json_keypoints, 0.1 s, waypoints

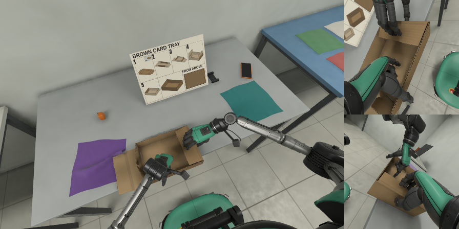R 424 -49 861, 1 33 -94, 2 94 33, 41, tips 16 22 124, 21 77 125, 4 79 125, -12 79 121, -28 81 109. L 365 107 832, -25 16 -95, -79 53 30, 70, tips 15 12 123, 16 -103 124, 6 -44 74, -10 -40 66, -21 -39 59. Base. Camera 201 111 1601, 49 -15 -86, -34 -94 -4
{"right": {"points": [423.1, -88.8, 974.4, 423.8, -78.2, 851.0, 425.0, -20.3, 871.2], "thumb": [15.6, 21.7, 123.7], "index": [21.1, 76.7, 125.1], "middle": [3.6, 79.4, 125.1], "ring": [-12.2, 78.7, 121.5], "little": [-28.0, 80.8, 109.1]}, "left": {"points": [394.7, 87.6, 946.3, 328.9, 131.4, 845.3, 400.1, 83.2, 818.3], "thumb": [15.2, 11.7, 123.1], "index": [15.7, -103.2, 124.3], "middle": [6.3, -43.7, 74.3], "ring": [-9.8, -40.2, 66.0], "little": [-21.3, -38.9, 59.3]}, "base": [0.0, 0.0, 0.000]}

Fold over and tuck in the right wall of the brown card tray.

{"right": {"points": [424.6, -82.6, 969.1, 424.3, -83.6, 844.1, 426.3, -16.6, 863.0], "thumb": [15.2, 14.1, 124.2], "index": [21.1, 78.4, 125.3], "middle": [4.6, 77.4, 125.1], "ring": [-12.2, 78.5, 121.4], "little": [-28.0, 80.6, 109.1]}, "left": {"points": [394.5, 87.5, 936.1, 331.4, 130.2, 836.3, 388.4, 90.3, 810.7], "thumb": [15.3, 11.2, 123.5], "index": [17.5, -91.7, 127.5], "middle": [6.3, -43.7, 74.2], "ring": [-9.9, -40.3, 66.0], "little": [-20.9, -38.9, 58.6]}}
